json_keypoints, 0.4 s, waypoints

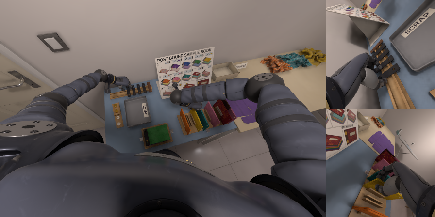R 474 -101 106, -1 -17 -99, 47 -87 14, 16, tips 15 31 124, 23 62 125, 6 62 125, -10 40 66, -21 39 59. L 554 409 46, 15 8 -99, -49 87 -1, 20, tips 15 -22 125, 15 -72 125, 7 -43 74, -10 -40 66, -21 -39 59. Base. Head 13 63. Camera 112 15 735, 44 10 -89, 23 -97 0
{"right": {"points": [475.0, -80.9, 224.4, 465.1, -85.5, 103.6, 482.3, -117.0, 108.8], "thumb": [14.7, 31.2, 124.4], "index": [23.5, 62.4, 125.2], "middle": [6.5, 62.4, 125.4], "ring": [-9.7, 40.2, 65.9], "little": [-21.2, 39.2, 59.4]}, "left": {"points": [536.3, 399.7, 163.8, 544.4, 426.6, 45.4, 564.1, 391.4, 45.7], "thumb": [14.8, -22.3, 124.6], "index": [15.2, -71.8, 125.4], "middle": [6.5, -43.3, 74.0], "ring": [-9.8, -40.0, 65.9], "little": [-21.5, -39.0, 59.2]}, "base": [0.0, 0.0, 0.000], "head": [0.234, 1.100]}

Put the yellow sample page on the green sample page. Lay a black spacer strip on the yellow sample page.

{"right": {"points": [474.7, -81.1, 224.5, 466.4, -88.5, 104.0, 480.5, -114.4, 108.4], "thumb": [14.7, 36.2, 124.4], "index": [23.5, 58.4, 125.2], "middle": [6.5, 57.4, 125.4], "ring": [-9.7, 40.1, 65.1], "little": [-21.0, 39.2, 59.5]}, "left": {"points": [534.7, 398.8, 159.2, 543.0, 426.4, 41.0, 562.7, 391.4, 41.0], "thumb": [15.0, -22.6, 124.6], "index": [15.1, -71.8, 125.3], "middle": [5.7, -43.0, 73.9], "ring": [-9.8, -39.9, 65.9], "little": [-21.3, -39.1, 59.2]}}
